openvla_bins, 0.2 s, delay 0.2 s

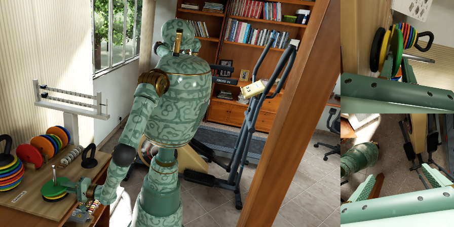R 164 -332 1731, -12 90 41, 37 -34 86, 110. L -492 338 1017, -99 -15 7, 11 -91 -40, 21. Base. Camera 853, 12 -90 -41

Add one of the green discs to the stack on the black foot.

128 128 128 128 128 128 255 146 122 125 131 125 107 46 128 128 128
